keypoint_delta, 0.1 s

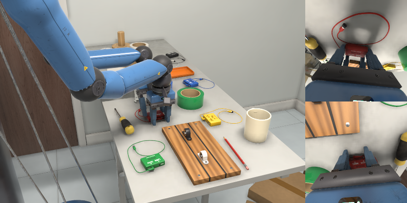R 22 611 985, -2 100 4, -93 0 -38, 46. L -3 603 1035, 18 88 -43, 93 0 38, 64. Base. Camera 625, -1 48 88, 100 1 0

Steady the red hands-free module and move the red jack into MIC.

R499498500500501499500501499 L500500500491501496509501504 B500500500
